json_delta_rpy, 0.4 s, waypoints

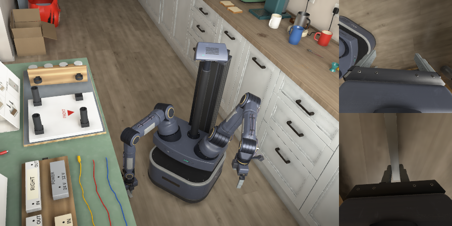R 399 -230 52, 0 0 -100, -90 45 0, 21. L 355 417 637, 0 0 -100, 87 50 0, 110. Base. Camera 1496 555 1879, -70 -35 -63, -51 86 9

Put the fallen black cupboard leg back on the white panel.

{"right": {"position": {"x": 28.9, "y": -4.3, "z": 142.4}, "rotation": {"roll": 0.0, "pitch": 0.4, "yaw": -4.5}, "grip": 0.00}, "left": {"position": {"x": 0.0, "y": 0.0, "z": -0.1}}}
